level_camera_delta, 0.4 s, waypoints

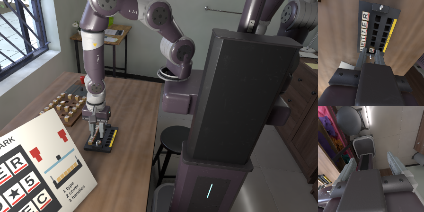R 468 382 1012, 0 100 0, 100 0 -8, 94. L -187 589 674, -1 100 0, 100 1 -7, 26. Base. Camera 661, 5 54 84, 100 -10 0

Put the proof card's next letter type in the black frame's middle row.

R499500500 L377500568500504503499 B500500500
